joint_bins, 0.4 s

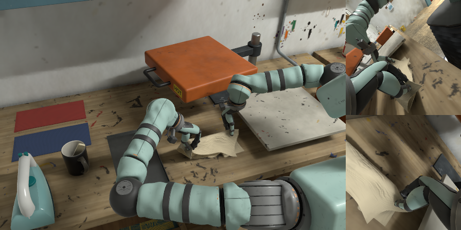R joints 113 21 -93 70 -107 86 -135, 527 74 45, -45 -1 -89, 89 2 -45, 1, tips 14 29 105, 18 42 105, 3 42 106. L joints 52 77 -29 107 139 -87 -21, 467 252 79, 0 -2 -100, -12 99 -2, 1, tips 13 -30 103, 17 -43 104, 3 -45 105. Torso joints 185. Camera -271 556 832, 75 -24 -61, -32 -95 -1

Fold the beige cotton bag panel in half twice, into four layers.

150 123 130 142 113 124 152 0 128 128 128 128 128 128 128 128 128 158 134 127 104 150 110 147 0 128 128 128 128 128 128 128 128 128 128
